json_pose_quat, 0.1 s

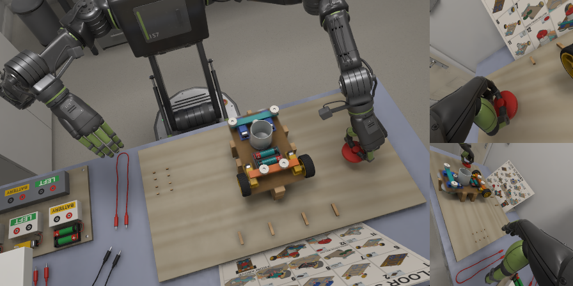R 479 -226 1071, 0 0 -100, 82 57 0, 96, tips 15 -12 123, 21 106 124, 4 106 125, -13 107 122, -28 104 102. L 658 431 895, -1 0 -100, -97 -26 1, 6, tips 18 -31 107, 18 -61 108, 7 -44 64, -10 -42 57, -21 -40 52. Base. Camera 930 26 1712, -46 2 -89, 26 96 -11
{"right": {"position": [0.479, -0.226, 1.071], "rotation": [0.001, -0.463, -0.886, 0.002], "gripper": 0.096, "thumb": [0.015, -0.012, 0.123], "index": [0.021, 0.106, 0.124], "middle": [0.004, 0.106, 0.125], "ring": [-0.013, 0.107, 0.122], "little": [-0.028, 0.104, 0.102]}, "left": {"position": [0.658, 0.431, 0.895], "rotation": [0.001, 0.793, -0.610, -0.004], "gripper": 0.006, "thumb": [0.018, -0.031, 0.107], "index": [0.018, -0.061, 0.108], "middle": [0.007, -0.044, 0.064], "ring": [-0.010, -0.042, 0.057], "little": [-0.021, -0.040, 0.052]}, "base": [0.000, 0.000, 0.000]}

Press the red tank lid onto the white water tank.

{"right": {"position": [0.479, -0.227, 1.071], "rotation": [0.001, -0.464, -0.886, 0.001]}, "left": {"position": [0.639, 0.385, 0.932], "rotation": [0.002, 0.792, -0.610, -0.005], "gripper": 0.000, "thumb": [0.018, -0.040, 0.102], "index": [0.021, -0.048, 0.102], "middle": [0.007, -0.045, 0.063], "ring": [-0.010, -0.042, 0.056], "little": [-0.021, -0.041, 0.051]}}
